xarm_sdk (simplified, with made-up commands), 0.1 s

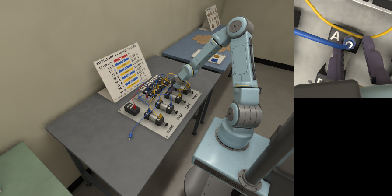R 504 -121 70, 47 25 -85, 50 -87 2, 26. Base. Camera 111 682 747, 46 -61 -64, -81 -59 -1
arm.set_servo_cartesian([503.7, -120.7, 69.7, 178.9, -32.3, 30.6])
arm.set_gripper_position(301)
base.move(0.0, 0.0, 0.0)

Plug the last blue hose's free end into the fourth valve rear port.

arm.set_servo_cartesian([496.9, -123.2, 83.7, 178.8, -32.3, 30.6])
base.move(0.0, 0.1, 0.0)
